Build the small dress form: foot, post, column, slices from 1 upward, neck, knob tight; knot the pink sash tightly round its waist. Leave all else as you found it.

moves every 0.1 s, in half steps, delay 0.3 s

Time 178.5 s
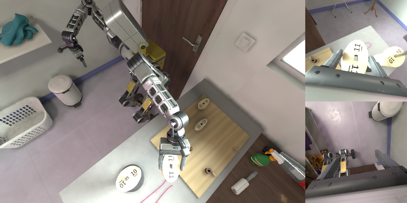C563 R384720438500600500434500575110e401659507 L529664256493571430401500511079e494625356

L386464468499550502500
L383496456499540502500
L403514457500528500500
L431516469499518502500
L463508484499510502500
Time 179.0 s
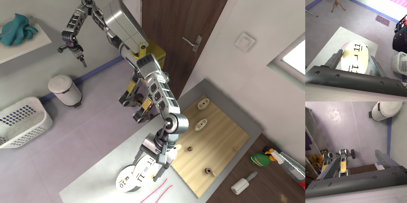C563 R384720438500600500434500575110e401659507 L497646250457571444421501562079e504623349

L488502494
hold
hold
L496506500499506502500
L492512498499514502500
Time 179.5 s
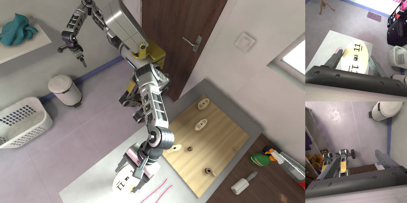C563 R384720437500600500434500575110e401659507 L488649246452571449428500569079e504626343

L495520497
L498526499500504500500
L499528502
L500524500
L500514500
